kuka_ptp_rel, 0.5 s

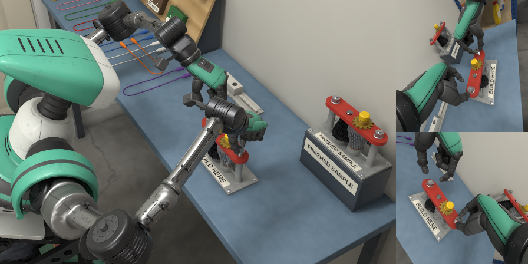R joints -12 116 66 102 116 -68 0, 587 -219 130, 3 3 -100, 79 62 4, 5, tips 15 31 124, 16 59 126, 6 45 62, -10 43 56, -22 42 51. L joints 140 22 -76 95 89 -77 38, 558 -79 147, 4 -4 -100, -77 64 -5, 17, tips 15 -24 124, 15 -70 126, 6 -43 74, -10 -40 66, -21 -39 60. Torso joints 28. Base. Camera 208 -1051 1001, 23 70 -67, 95 -30 1

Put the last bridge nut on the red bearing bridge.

R: PTP_REL {A1 3.78, A2 0.03, A3 -3.57, A4 4.95, A5 -8.81, A6 0.88, A7 17.54}
R: GRIP(0.0)
L: GRIP(16.7)
